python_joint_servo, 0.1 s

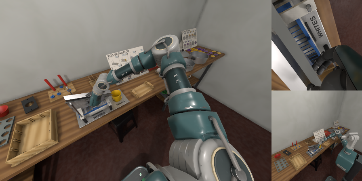R joints 108 35 -128 100 -75 23 34, 612 -13 163, 76 55 -35, -50 15 -85, 26, tips 15 26 124, 23 68 125, 6 67 126, -10 40 66, -21 38 59. Torso joints 743. Base. Head -35 45. Camera 121 -50 626, 58 -40 -71, -57 -82 0
arm.servo_j([1.882, 0.611, -2.235, 1.747, -1.312, 0.406, 0.587])
arm.gripper.move(0.026)
arm.move_thumb(0.015, 0.026, 0.124)
arm.move_index(0.023, 0.068, 0.125)
arm.move_middle(0.006, 0.067, 0.126)
arm.move_ring(-0.010, 0.040, 0.066)
arm.move_little(-0.021, 0.038, 0.059)
torso.move(0.743)
base.move(0.000, 0.000, 0.000)
head.move(-0.611, 0.786)

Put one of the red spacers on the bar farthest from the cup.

arm.servo_j([1.896, 0.689, -2.211, 1.829, -1.391, 0.441, 0.641])
arm.move_index(0.024, 0.068, 0.125)
arm.move_middle(0.006, 0.067, 0.125)
arm.move_little(-0.021, 0.039, 0.060)
torso.move(0.744)
